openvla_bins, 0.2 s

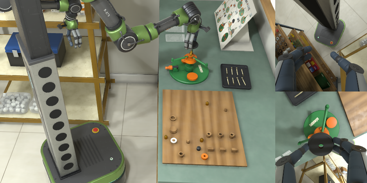R 282 -250 1823, 1 72 69, -48 61 -63, 59, tips 0 -39 145, 12 38 146, -12 38 147. L -352 -263 1954, 10 93 35, -63 -21 75, 49, tips 0 34 146, 12 -32 146, -12 -33 147. Base. Camera 2118, -1 -72 -69

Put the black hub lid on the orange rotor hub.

129 129 127 128 128 128 90 128 128 128 128 128 128 128 128 128 129 129 127 128 128 128 101 128 128 128 128 128 128 128 128 128 128 128 128
